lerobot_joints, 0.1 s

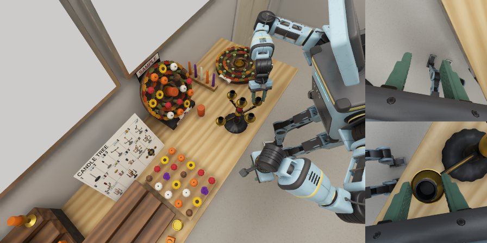R joints 123 40 -95 123 -80 65 -13, 396 -62 175, -4 38 -92, 100 8 -1, 46. L joints 127 57 -84 92 -83 105 -137, 519 361 270, 0 0 -100, 10 -99 0, 44. Torso joints 417. Base. Camera 750 533 1113, 8 -46 -88, -99 3 -11
{"right_j1.pos": 122.7, "right_j2.pos": 39.8, "right_j3.pos": -94.8, "right_j4.pos": 122.6, "right_j5.pos": -80.0, "right_j6.pos": 64.8, "right_j7.pos": -13.1, "right_grip.pos": 42, "left_j1.pos": 127.3, "left_j2.pos": 56.6, "left_j3.pos": -84.5, "left_j4.pos": 92.0, "left_j5.pos": -82.9, "left_j6.pos": 105.0, "left_j7.pos": -137.4, "left_grip.pos": 40, "t1.pos": 417.0, "forward.pos": 0.0, "left.pos": 0.0, "turn_left.pos": 0.0}

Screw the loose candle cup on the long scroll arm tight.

{"right_j1.pos": 125.9, "right_j2.pos": 34.9, "right_j3.pos": -96.0, "right_j4.pos": 120.7, "right_j5.pos": -79.6, "right_j6.pos": 71.0, "right_j7.pos": -9.6, "right_grip.pos": 42, "left_j1.pos": 127.3, "left_j2.pos": 56.7, "left_j3.pos": -84.5, "left_j4.pos": 91.9, "left_j5.pos": -82.9, "left_j6.pos": 105.0, "left_j7.pos": -137.5, "left_grip.pos": 40, "t1.pos": 417.1, "forward.pos": 0.2, "left.pos": 0.2, "turn_left.pos": 0.0}
